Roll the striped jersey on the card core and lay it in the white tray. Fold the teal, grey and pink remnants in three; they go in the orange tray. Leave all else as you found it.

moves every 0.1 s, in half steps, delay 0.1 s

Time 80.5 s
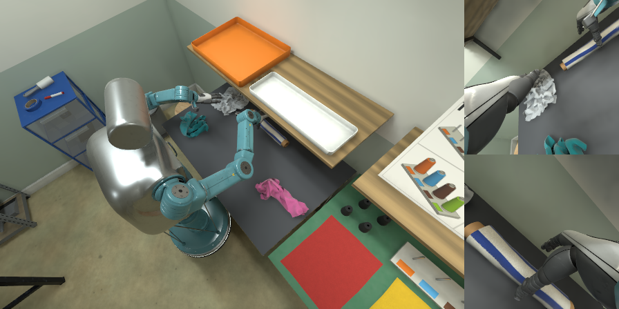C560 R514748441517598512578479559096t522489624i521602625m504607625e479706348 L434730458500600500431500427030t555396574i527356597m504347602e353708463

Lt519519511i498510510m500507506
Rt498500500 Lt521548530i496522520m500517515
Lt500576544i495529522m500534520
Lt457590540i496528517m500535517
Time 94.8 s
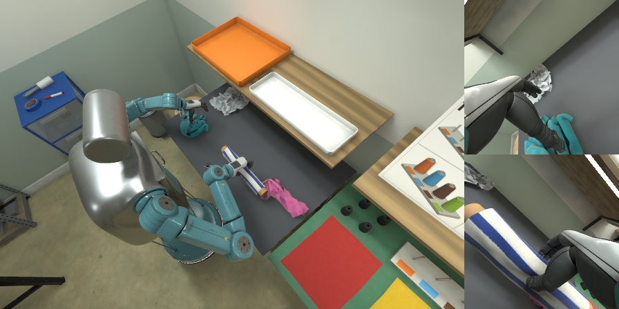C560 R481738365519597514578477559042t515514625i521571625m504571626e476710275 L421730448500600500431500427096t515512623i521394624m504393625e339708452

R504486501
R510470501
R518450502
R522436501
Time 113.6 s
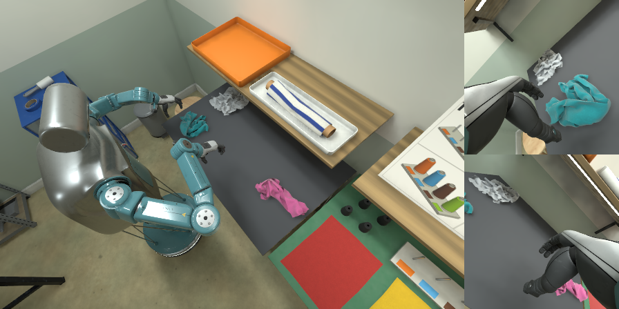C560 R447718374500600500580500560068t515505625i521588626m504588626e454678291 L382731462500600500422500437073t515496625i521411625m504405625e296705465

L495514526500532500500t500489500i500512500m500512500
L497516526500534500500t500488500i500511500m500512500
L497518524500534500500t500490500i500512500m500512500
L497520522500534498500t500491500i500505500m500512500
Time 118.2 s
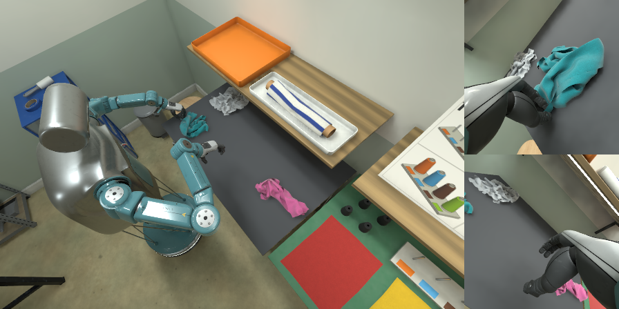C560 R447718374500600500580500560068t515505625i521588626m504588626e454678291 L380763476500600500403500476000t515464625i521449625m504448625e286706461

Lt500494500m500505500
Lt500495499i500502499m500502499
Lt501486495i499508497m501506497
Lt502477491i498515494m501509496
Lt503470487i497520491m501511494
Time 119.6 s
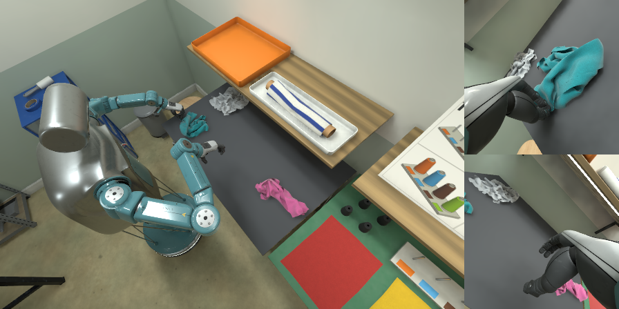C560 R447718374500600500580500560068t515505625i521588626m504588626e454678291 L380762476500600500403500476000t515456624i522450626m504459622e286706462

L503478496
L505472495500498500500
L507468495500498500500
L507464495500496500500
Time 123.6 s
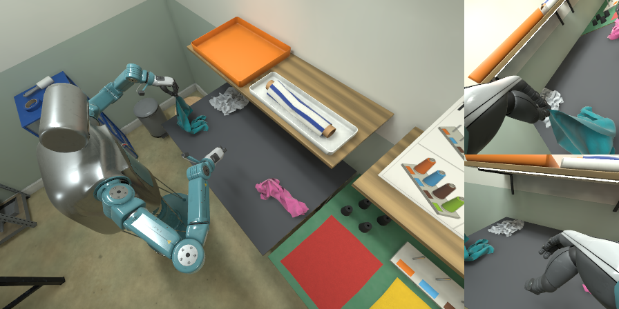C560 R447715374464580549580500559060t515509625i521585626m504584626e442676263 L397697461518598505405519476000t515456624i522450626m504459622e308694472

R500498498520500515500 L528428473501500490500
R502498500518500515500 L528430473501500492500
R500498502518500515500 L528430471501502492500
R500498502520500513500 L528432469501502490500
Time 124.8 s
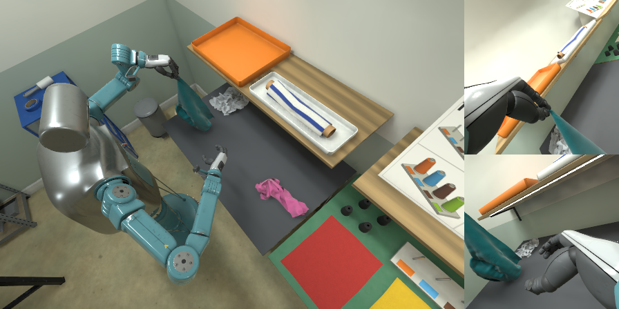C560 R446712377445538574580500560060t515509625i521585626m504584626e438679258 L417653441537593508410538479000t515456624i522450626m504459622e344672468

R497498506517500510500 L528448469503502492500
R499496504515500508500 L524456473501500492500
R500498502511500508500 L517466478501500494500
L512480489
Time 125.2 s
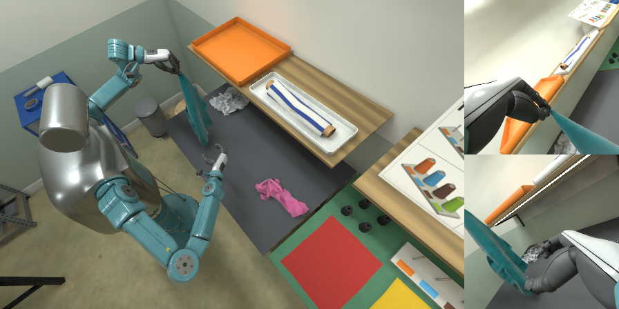C560 R446711377443527577580500560060t515509625i521585626m504584626e434688258 L423644436541591510411542480000t515456624i522450626m504459622e351665464

L504492497
hold
hold
hold
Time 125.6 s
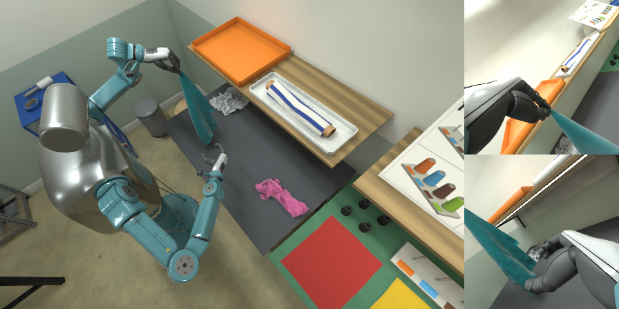C560 R446711378442526577580500560060t515509625i521585626m504584626e434689258 L423643435541591510412542480000t515456624i522450626m504459622e351664464

hold
hold
hold
hold
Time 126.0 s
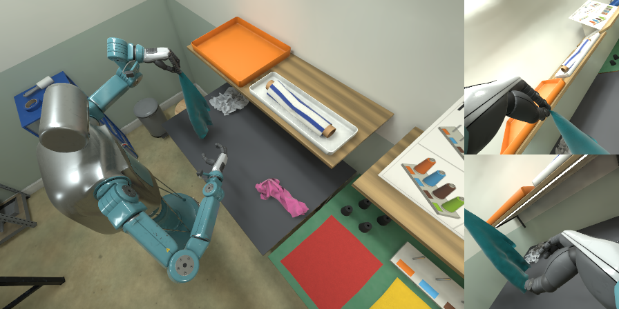C560 R446711378442526577580500560060t515509625i521585626m504584626e434689258 L423643435541591510412543480000t515456624i522450626m504459622e351664464

hold
hold
hold
R501500504t500503500i500497500m500496500 L500500500500504500500
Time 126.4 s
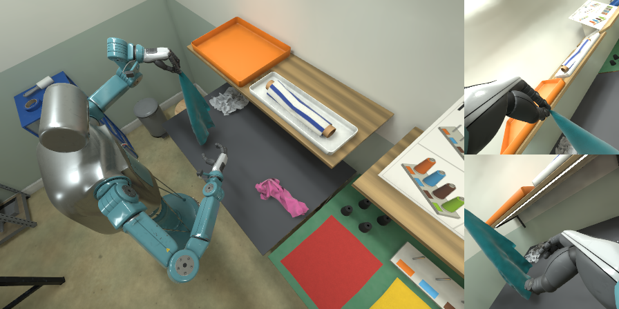C560 R446711378442526577580500560060t515509625i521585626m504584626e434689258 L423643435541591510412542480000t515456624i522450626m504459622e351664464

R503498508502498500500t500505500i500495500m500495500 L500500500500508500500
R504498515m500495500 L500500502498512500500
R506496519502496502500t500504500i500495500m500495500 L500500502500514500500
R509494521t500504500i500496500 L500500502500518500500
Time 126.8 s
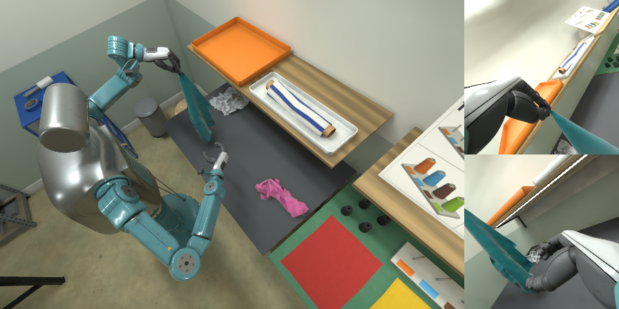C560 R447710380441525577579500561050t515514625i521580626m504579626e435691260 L423643435542591506410542487000t515456624i522450626m504459622e350665465

R509496523500496502500t500501500i500499500m500499500e517502522 L500500502500520500500
R509494525500496500500t500507499i500495499m500497499e519502525 L500500502500520500500
R509494525502496500500t500501500i500499500m500499500e515506524 L500500502498520500500
R507496525502496502500t500507499i500494499m500497499 L500500502498520500500
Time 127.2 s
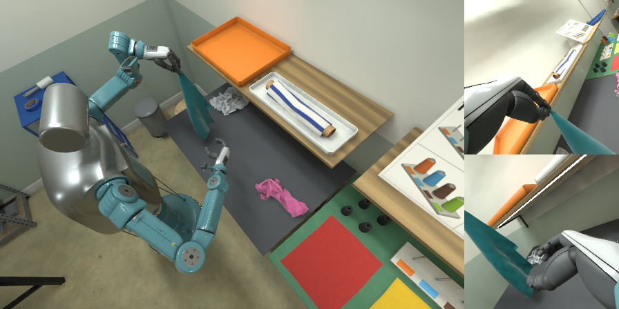C560 R448709386438524575577500563042t515519624i521575625m504576625e439692265 L423643435542591500409542500000t515456624i522450626m504459622e349668465

R507494523502496502500t500499500i500501500m500501500 L500500502500520500500
R509494523502496500500 L500500502500520500500
R509496525500496500500 L502500500500520500500
R509496525500496500500 L502500502500520500500
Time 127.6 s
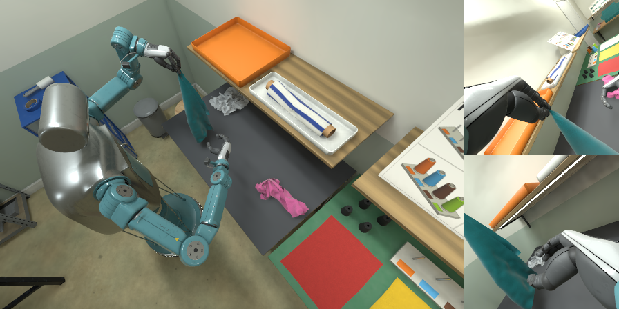C560 R450708391436523573575500566043t515518624i521576625m504576625e441694271 L423643435542591493410542514000t515455623i522450626m504459622e348669466

R509494523502496500500 L500500502500520500500
R509494523502496502500 L500500502500520500500
R509494525502496502500 L500500500500520500500
R507496523502496500500 L502500500498520500500
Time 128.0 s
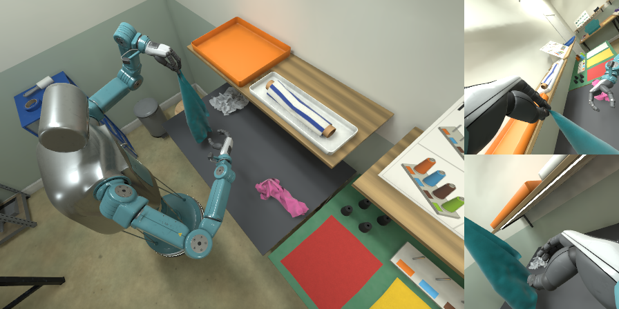C560 R451707396433521571573500568043t515518624i521576625m504576625e443696277 L423643435540591488413542527000t514455623i522450626m504459622e349670465

R508496519 L502500502498518500500
R506496515500498500500 L500500502500512500500
R505498511 L500500500500508500500
R501498506
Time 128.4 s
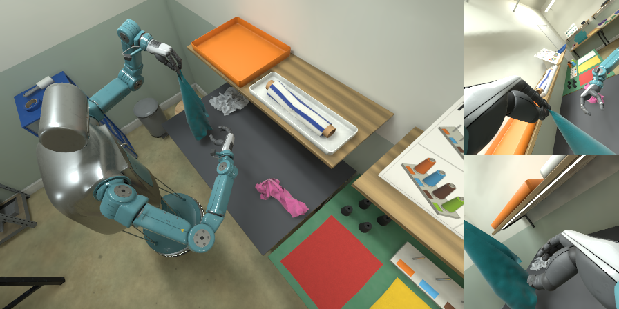C560 R452706399432521570572500570043t515518624i521576625m504576625e444697281 L423643436539591483417542535000t514455623i522450626m504458622e349670465

L500500500500502500500
R500500500
hold
hold
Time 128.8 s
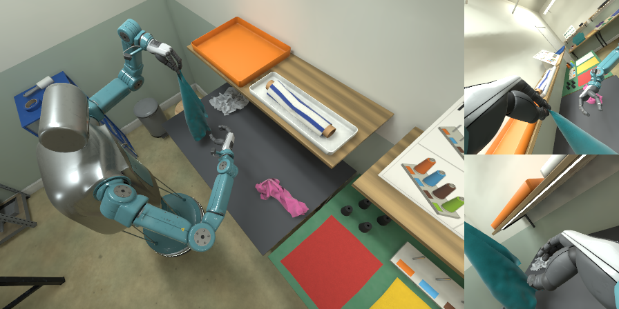C560 R452706400432521570572500570043t515518624i521576625m504576625e444697281 L423643436539591483417543536000t514455623i522450626m504458622e349670465

hold
hold
hold
hold
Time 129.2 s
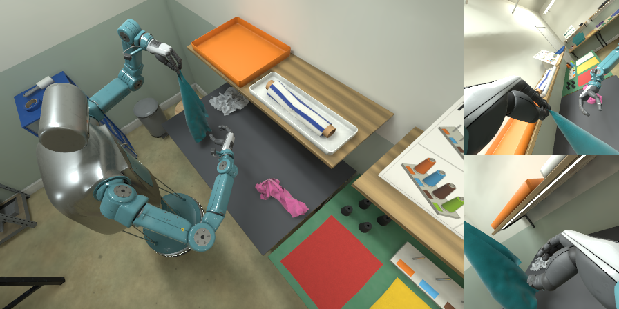C560 R453706400432521570572500570043t515518624i521576625m504576625e444697281 L423643436539591483417542536000t514455623i522450626m504458622e349670465

hold
hold
hold
hold
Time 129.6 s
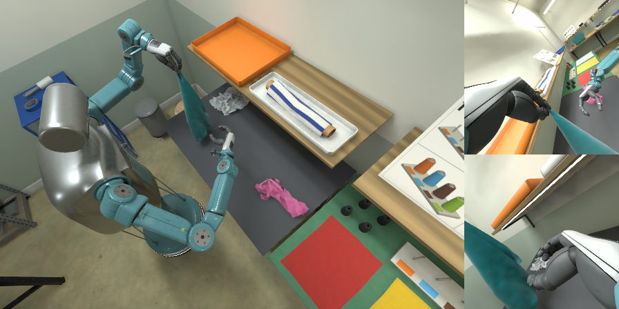C560 R453706400432521570572500570043t515518624i521576625m504576625e444697281 L423643436539591483417542536000t514455623i522450626m504458622e349670465

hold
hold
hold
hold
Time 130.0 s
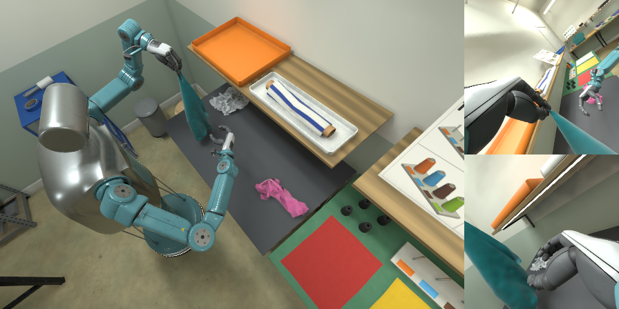C560 R453706400432521570572500570043t515518624i521576625m504576625e444697281 L423643436539591483417542536000t514455623i522450626m504458622e349670465

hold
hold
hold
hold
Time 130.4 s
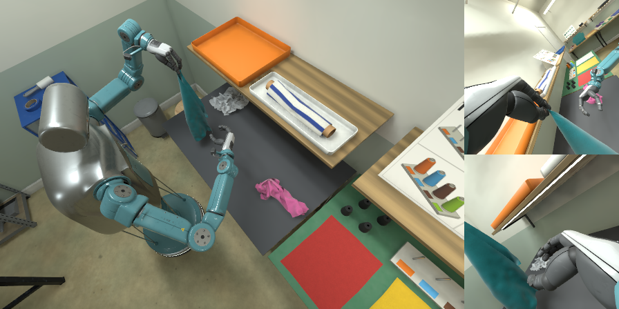C560 R453706400432521570572500570043t515518624i521576625m504576625e444697281 L423643436539591483417542536000t514455623i522450626m504458622e349670465

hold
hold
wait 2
R497500506t500504500i500496500m500496500
R492500511502498500500
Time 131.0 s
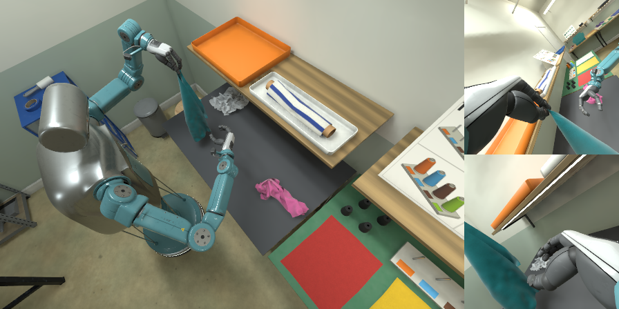C560 R452706400432521570572500570042t515518624i521575625m504576625e445697281 L423643436539591483417542536000t514455623i522450626m504458622e349670465

R490500517t500504500i500496500m500496500
R487500522502500502500t500504500i500496500m500496500
R486498528i500499500m500499500
R484498530t500501500i500499500m500499500
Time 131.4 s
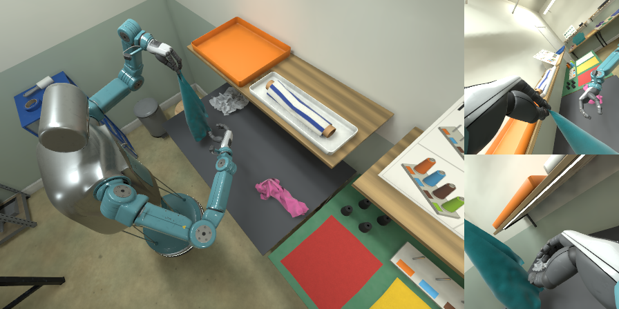C560 R450706405431519570571500570032t515523624i521570625m504571625e445698285 L423643436539591483417542536000t514455623i522450626m504458622e349670465

R484500530502500502500t500502500i500499500m500499500
R484500530t500509498i500494499m500496499
R486500530t500501500i500500501m500500501
R488500531502500500500t500507499i500496500m500498500
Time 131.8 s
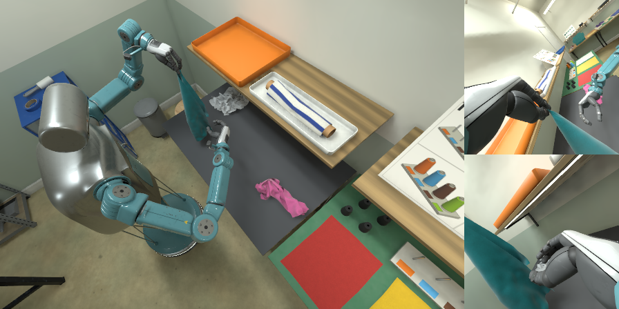C560 R446706411431518570571500570024t515529623i521567625m504569625e447698290 L423643436539591483417542536000t514455623i522450626m504458622e349670465

R488500529t500496501i500502501m500501501
R488500529i500501500
R492498531
R493500533500500502500
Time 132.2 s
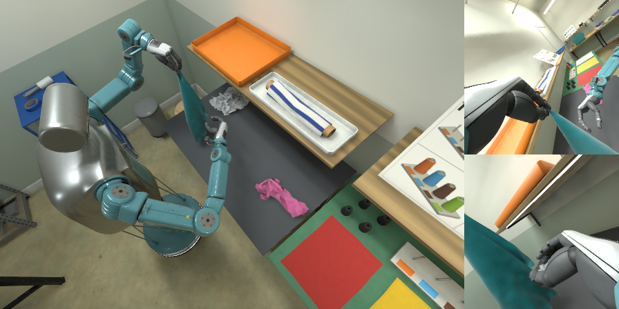C560 R444706417431517570571500570028t515525624i521569625m504569626e448698296 L423643436539591483417542536000t514455623i522450626m504458622e349670465

R497500534
R499502534e508492531
R502500533
R502500529
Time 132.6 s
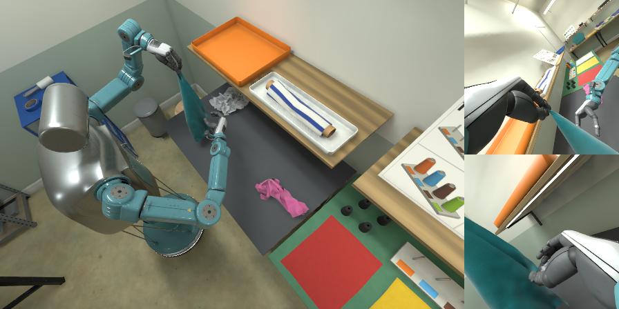C560 R443706425430517570571500571029t515525624i521569625m504570626e449698303 L423643436539591483417542536000t514455623i522450626m504458622e349670465

R503500523
R502500516
hold
R502500502
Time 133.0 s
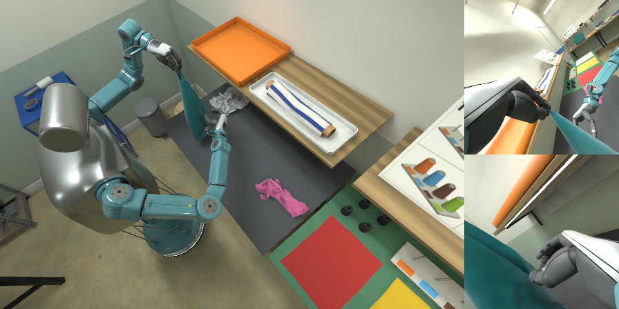C560 R443706428430517570571500570029t515525624i521569625m504570626e449698306 L423643436539591483417542536000t514455623i522450626m504458622e349670465

hold
hold
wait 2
R500500502500496500500
R500500502500490500500
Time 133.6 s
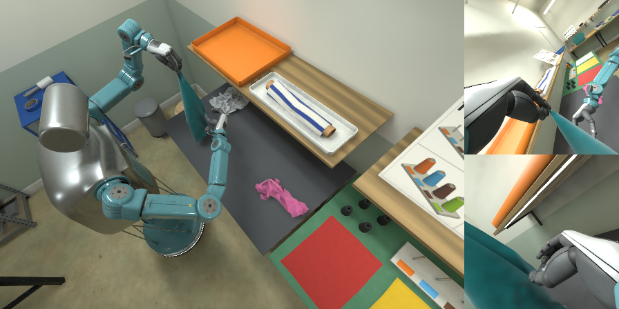C560 R444706428430517570571500571029t515525624i521569625m504570626e449698307 L423643436539591483417542536000t514455623i522450626m504458622e349670465

R499500504500486500500
R501500506500482498500
R501500508500478498500
R499502508500476500500
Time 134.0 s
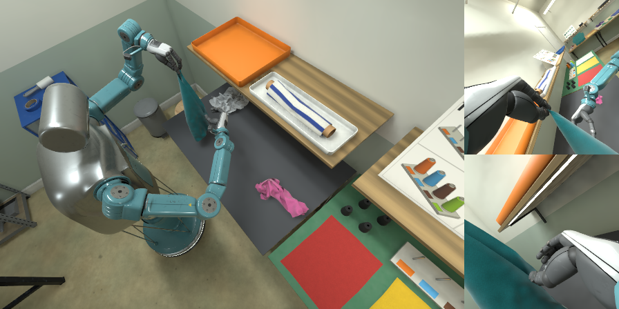C560 R443705429423517561562500578029t515525624i521569625m504570626e446702312 L423643436539591483417542536000t514455623i522450626m504458622e349670465

R499500508500474500500
R499498508500474500500
R499498508498476500500
R499500506498480500500
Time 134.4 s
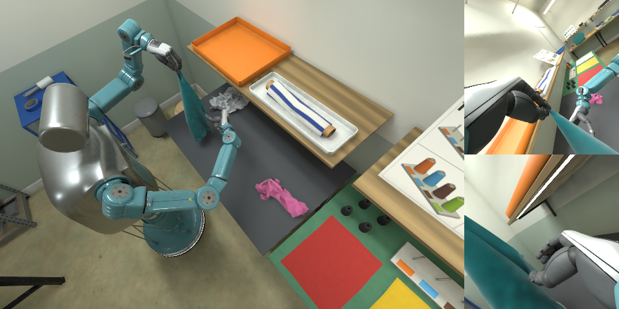C560 R443706430413517546546500589029t515525624i521569625m504570626e445702322 L423643436539591483417542536000t514455623i522450626m504458622e349670465

R501500506500484500500
R499500504500488498500
hold
hold
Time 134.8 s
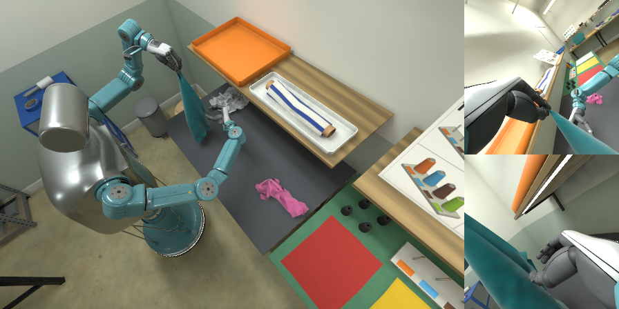C560 R442705431408518536536500593029t515525624i521569625m504570626e444700327 L423643436539591483417542536000t514455623i522450626m504458622e349670465

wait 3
Rt500502500i500498500m500498500
R500500498t500509498i500494499m500496499
R499500496t500504500i500495500m500495500
R499500494t500505499i500496499m500497499
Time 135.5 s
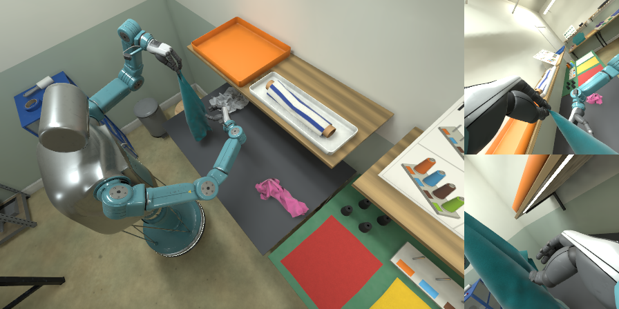C560 R442705430408518536537500593022t515529623i521566625m504567625e445700327 L423643436539591483417542536000t514455623i522450626m504458622e349670465

R497500496t500498501i500500501m500498500
R497500496t500502501i500496500m500495500
R499502496
R499502496t500504500i500494500m500495500
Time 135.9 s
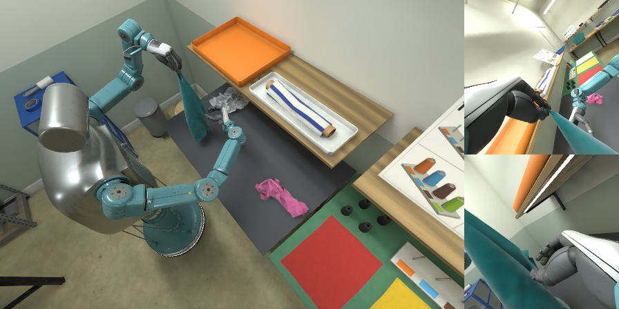C560 R442705429409518536537500593017t515530624i521562625m504562625e445700325 L423643436539591483417542536000t514455623i522450626m504458622e349670465

R499500496t500505500i500495500m500495500
R499498496t500503499i500499499m500499499
R499500496t501511497i500494498m500496499
R499500496t500504500i500496500m500496500
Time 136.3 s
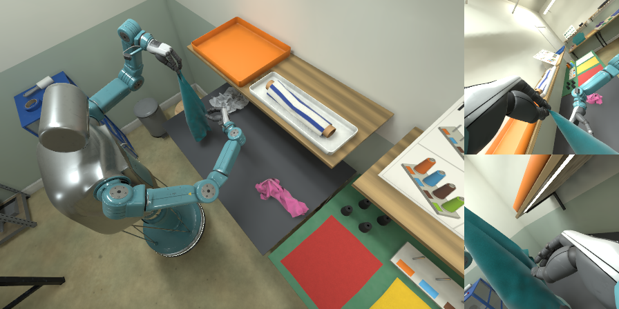C560 R442705428409518536537500593007t516535624i521557625m504558625e445701324 L423643436539591483417542536000t514455623i522450626m504458622e349670465

Ri500498501
Rt499500502i500498501m500496501
Rt499503500i500496500m500495500
Rt500505500i500495500m500495500
